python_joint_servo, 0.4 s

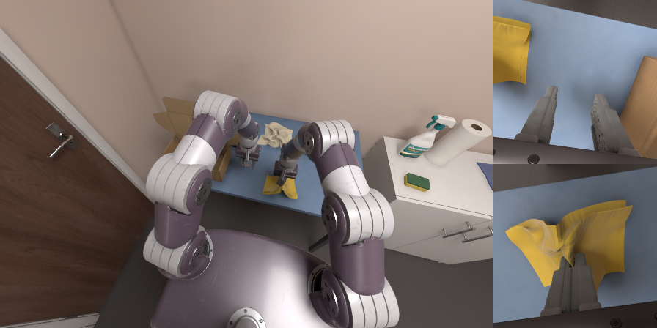R joints -20 50 20 84 0 26 18, 471 -38 869, 0 0 -100, -4 100 0, 4. L joints -8 33 33 81 -1 33 9, 481 128 930, 0 0 -100, 0 100 0, 41. Torso joints 771. Base. Camera 13 18 1635, 55 14 -82, 24 -97 0
right.servo_j([-0.353, 0.867, 0.349, 1.460, -0.002, 0.461, 0.318])
right.gripper.move(0.004)
left.servo_j([-0.148, 0.573, 0.574, 1.412, -0.010, 0.579, 0.152])
left.gripper.move(0.041)
torso.move(0.771)
base.move(0.000, 0.000, 0.000)

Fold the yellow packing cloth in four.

right.servo_j([-0.320, 0.747, 0.321, 1.519, 0.000, 0.555, 0.103])
right.gripper.move(0.000)
